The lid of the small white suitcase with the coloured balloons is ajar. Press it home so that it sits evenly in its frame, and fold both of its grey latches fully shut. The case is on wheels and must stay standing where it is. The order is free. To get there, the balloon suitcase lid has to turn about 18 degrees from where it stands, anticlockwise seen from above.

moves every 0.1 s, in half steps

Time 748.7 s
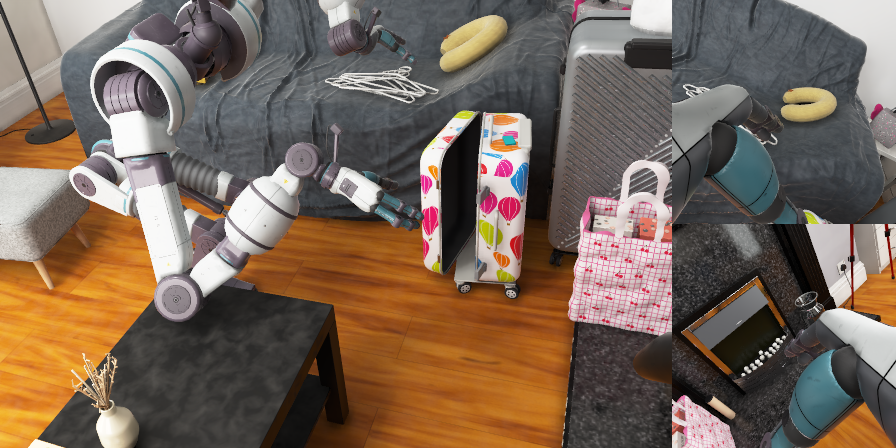C536 R517714564579554528530506405119t521486652i530630654m506630655e379754543 L534684721580558514517500402119t521513652i530370654m506370654e477580763

hold
Rt509505502i500504498m500501500
Rt546532501i502518492m500511498
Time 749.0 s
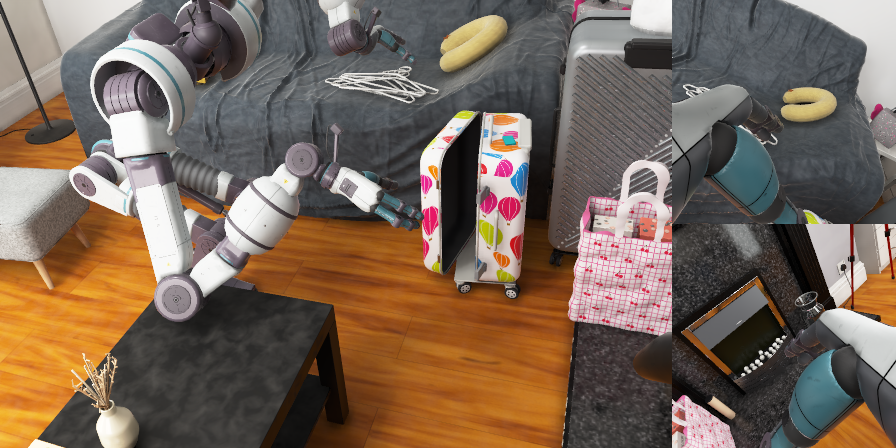C536 R517714564579554528530506405119t523487652i530630653m506630655e379754543 L534684721580558514517500402119t521513652i530370654m506370654e477580763

Rt572569484i504529484m500528494
Rt564600459i506536476m500543485
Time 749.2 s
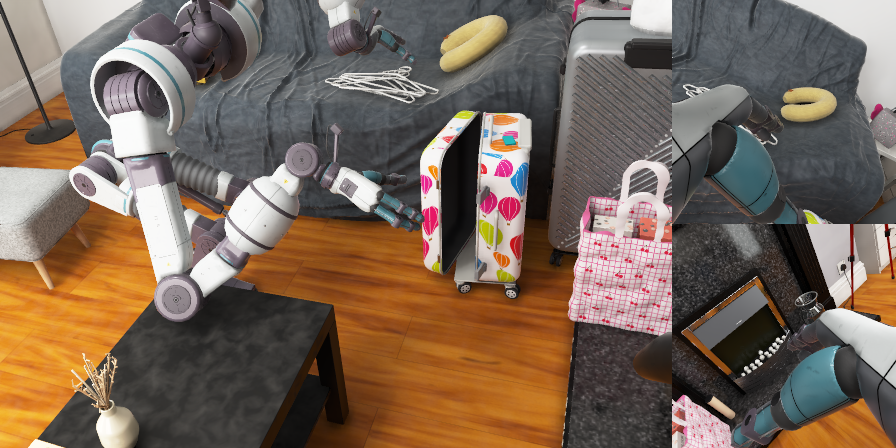C536 R517714564579554528530506405110t565513653i532646646m506642653e379754543 L534684721580558514517500402119t521513652i530370654m506370654e477580763

Rt517609442i506530474m501545475
Rt482581452m501531478
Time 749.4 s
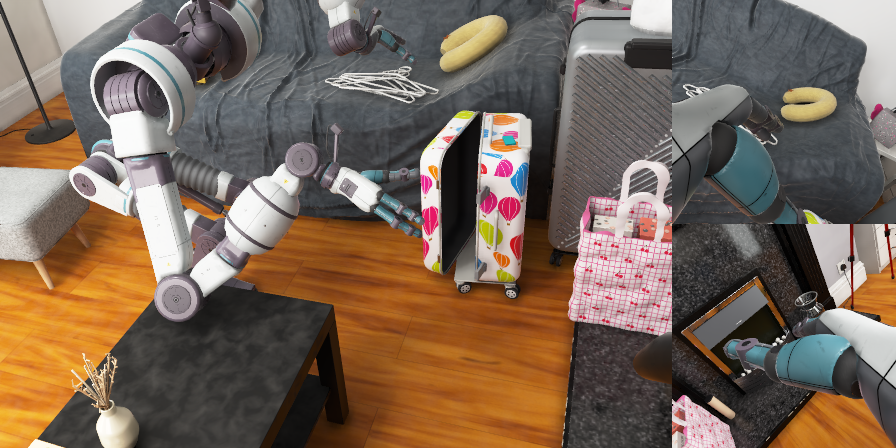C536 R517714564579554528529506405065t602584618i535665633m506673641e379754543 L534684721580558514517500402119t521513652i530370654m506370654e477580763

Rt476541475i502507493m501512490
Rt486511495i499500500m500499501
